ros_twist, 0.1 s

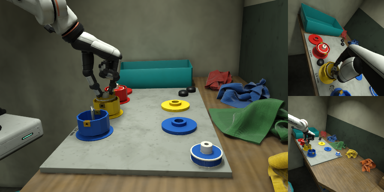R 488 193 896, 0 0 -100, 54 84 0, 6, tips 22 48 176, 22 87 178, 10 64 89, -14 61 79, -31 59 73. Base. Camera 898 -397 1095, -40 87 -30, 92 40 -5

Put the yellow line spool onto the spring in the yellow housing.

twist: {linear: {x: -0.003, y: 0.007, z: -0.031}, angular: {x: 0.00, y: 0.00, z: 0.00}}
gripper: {position: 0.000}
thumb: {thumb_x: 0.000, thumb_y: 0.000, thumb_z: 0.000}
index: {index_x: 0.000, index_y: 0.000, index_z: 0.000}
middle: {middle_x: 0.000, middle_y: 0.000, middle_z: 0.000}
ring: {ring_x: 0.000, ring_y: 0.000, ring_z: 0.000}
little: {little_x: 0.000, little_y: 0.000, little_z: 0.000}
cmd_vel: {linear: {x: 0.000, y: 0.000}, angular: {z: 0.00}}
